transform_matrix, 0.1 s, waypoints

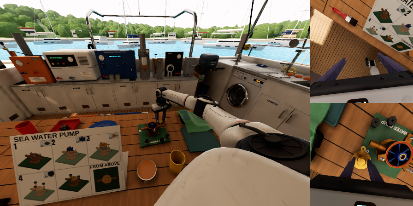R 520 -530 35, 0 0 -100, 32 95 0, 47. L 469 260 310, 0 0 -100, 0 -100 0, 128. Base. Head -46 33. Camera 132 -64 595, 58 -61 -54, -72 -69 0
right matrix: -0.948 0.317 0.000 0.520 0.317 0.948 0.000 -0.530 0.000 0.000 -1.000 0.035; gripper: 0.047
left matrix: 1.000 0.001 0.000 0.469 0.001 -1.000 -0.001 0.260 0.000 0.001 -1.000 0.310; gripper: 0.128
base: 0.000 0.000 0.000
head: -0.804 0.571

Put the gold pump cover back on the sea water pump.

right matrix: -0.946 0.324 -0.002 0.520 0.324 0.946 -0.004 -0.530 0.000 -0.004 -1.000 0.035; gripper: 0.007
head: -0.798 0.570
